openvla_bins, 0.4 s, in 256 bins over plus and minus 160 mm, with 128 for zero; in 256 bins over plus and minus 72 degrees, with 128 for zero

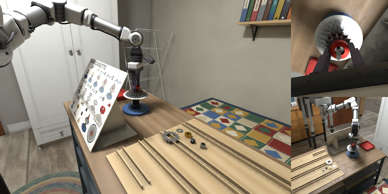R -50 -62 761, -3 93 37, -26 34 -90, 43. Base. Camera 377, 3 -93 -38

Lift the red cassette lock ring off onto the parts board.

132 97 111 128 130 129 77 128 128 128
